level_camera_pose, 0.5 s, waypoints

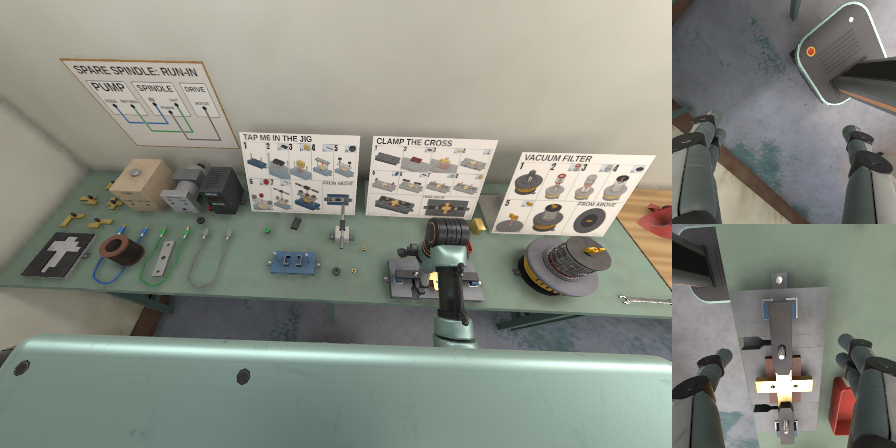R 249 667 254, 1 100 0, 4 0 100, 117, tips 0 -67 146, 12 67 147, -12 67 147. L -327 777 -1, 0 100 0, 75 0 -67, 126, tips 0 75 145, 12 -74 147, -12 -74 147. Base. Camera 1609, 0 84 54, 100 0 0
R562667314501600500504500600117t500500500i500500500m500500500 L418694250500600500575500433126t500500500i500500500m500500500 B500500500

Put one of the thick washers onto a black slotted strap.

R581651319499599511484489598083t500514500i500478499m500478499 B500501500
